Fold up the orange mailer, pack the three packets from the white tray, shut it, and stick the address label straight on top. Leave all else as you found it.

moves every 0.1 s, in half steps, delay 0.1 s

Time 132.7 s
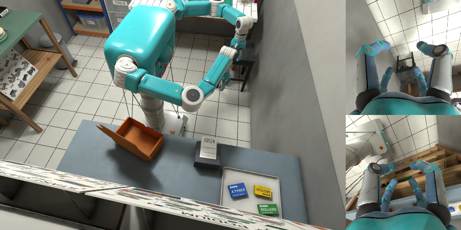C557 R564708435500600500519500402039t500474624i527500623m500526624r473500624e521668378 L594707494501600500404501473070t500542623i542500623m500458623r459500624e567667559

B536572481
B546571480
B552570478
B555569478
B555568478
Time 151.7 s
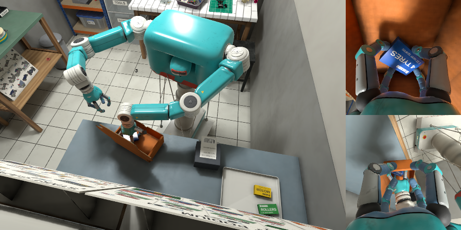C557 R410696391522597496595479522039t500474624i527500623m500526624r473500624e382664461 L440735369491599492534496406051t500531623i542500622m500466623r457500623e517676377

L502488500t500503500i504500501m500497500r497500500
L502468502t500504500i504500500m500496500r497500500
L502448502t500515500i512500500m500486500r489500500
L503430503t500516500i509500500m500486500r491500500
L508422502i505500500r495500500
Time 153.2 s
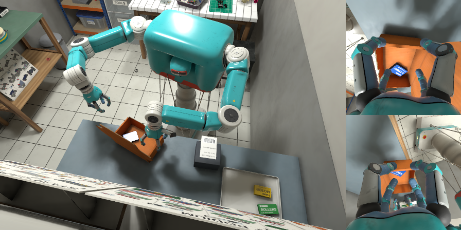C557 R410696391522597496595479522039t500474624i527500623m500526624r473500624e382664461 L480710349490599492539497408086t500550623i550500623m500450623r450500623e557668352

L596492453500498500500
L596494455500496500500
L598496455502494500500
L598498455
L597500457500496500500
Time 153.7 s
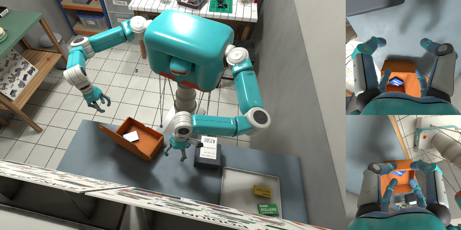C557 R410696391522597496595479522039t500474624i527500623m500526624r473500624e382664461 L507709336490599493542498409086t500550623i550500623m500450623r450500623e583667351

L599500458500494500500
L599500458502494500500
L599500458502496500500
L597500457500496500500e574482526
L598500455500494500500e566476526
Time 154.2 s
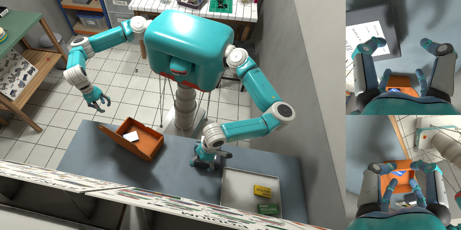C557 R410696391522597496595479522039t500474624i527500623m500526624r473500624e382664461 L537710323490599493547499412086t500550623i550500623m500450623r450500623e606664356

L598500455502494500500
L597500457502496500500
L599498458500496500500
L597500457500494500500
L592506461
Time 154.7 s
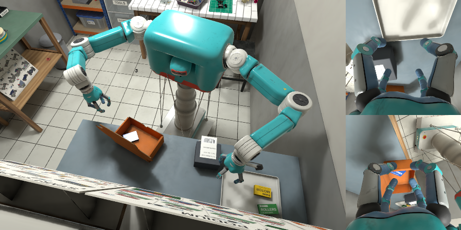C557 R410696391522597496595479522039t500474624i527500623m500526624r473500624e382664461 L561711312490599494551500414086t500550623i550500623m500450623r450500623e620659364

L586512463500496500500
L575520467
L568526470
L563530473
L563532475
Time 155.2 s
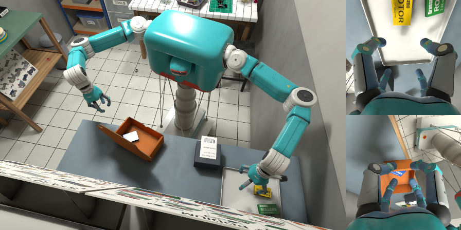C557 R410696391522597496595479522039t500474624i527500623m500526624r473500624e382664461 L582717303490599494552500415086t500550623i550500623m500450623r450500623e625660368

L560534476
L558532476
L552526478
L540520484
L520510492
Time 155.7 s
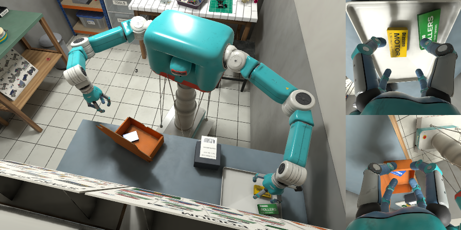C557 R410696391522597496595479522039t500474624i527500623m500526624r473500624e382664461 L596726296490599494552500415086t500550623i550500623m500450623r450500623e625664368

L507502497
hold
hold
L505504507t500496500i495500500m500504500r504500500
L508510512m500505500r505500500
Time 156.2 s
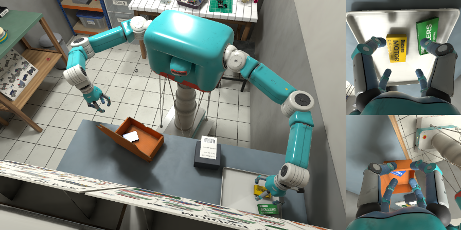C557 R410696391522597496595479522039t500474624i527500623m500526624r473500624e382664461 L597727296490599494552500415085t500549623i550500623m500451623r450500623e625664368

L510516512500502500500t500496500i495500500e509496508
L509522508t500497500i495500500m500505500r505500500
L503524505t500492500i488500499m500512499r512500499
L501524504t500497500i495500500m500505500r505500500
L502518502t500501500i502500500m500498500r498500500
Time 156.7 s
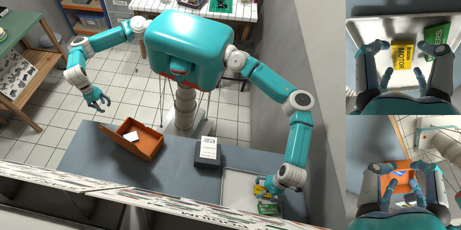C557 R410696391522597496595479522039t500474624i527500623m500526624r473500624e382664461 L599734298490599494552500414066t500541623i539500623m500461623r461500623e626666369

L502514500
hold
hold
L500500502i503500501
Li504500501
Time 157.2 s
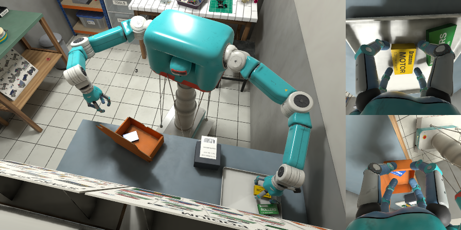C557 R410696391522597496595479522039t500474624i527500623m500526624r473500624e382664461 L599735298490599494552500414075t500545623i543500623m500456623r455500623e626667369

Lt500496500i497500501m500504500r504500500
Lt500495500i495500500m500505500r505500500
Lm500505500r505500500
Lt500495500i495500500m500505500r505500500
Lt500495500i495500500m500505500r505500500
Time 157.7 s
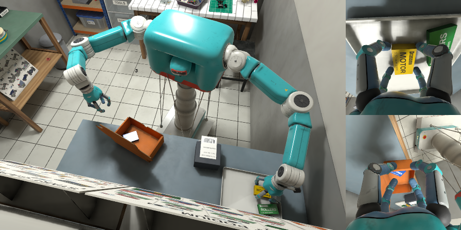C557 R410696391522597496595479522039t500474624i527500623m500526624r473500624e382664461 L599736298490599494552500414065t500540623i539500623m500461623r460500623e626667369

Lm500505500r505500500
Lt500501500i500500501m500501500r505500500
Lt500496499i493500499m500507498r507500498
Lt500490498i485500497m500515496r514500496
Lt500485496i478500494m500521494r521500493
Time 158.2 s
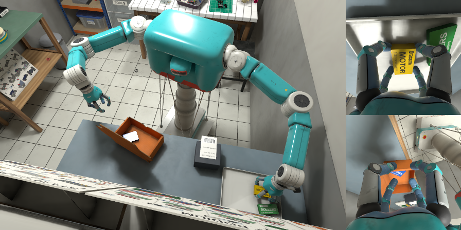C557 R410696391522597496595479522039t500474624i527500623m500526624r473500624e382664461 L599736298490599494552500414059t500537623i537500623m500464623r464500623e626667369

Lr520500494
Li481500495
hold
hold
hold
